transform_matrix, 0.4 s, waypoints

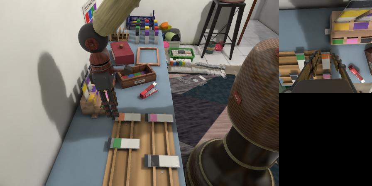R 705 59 69, -11 0 -99, -4 -100 1, 47. Camera 611 537 553, -1 -76 -65, -100 1 0
matrix: 0.993 -0.039 -0.112 0.705 -0.040 -0.999 -0.002 0.059 -0.111 0.006 -0.994 0.069; gripper: 0.047

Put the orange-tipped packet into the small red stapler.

matrix: 0.991 -0.036 -0.127 0.704 -0.036 -0.999 0.003 0.058 -0.127 0.002 -0.992 0.031
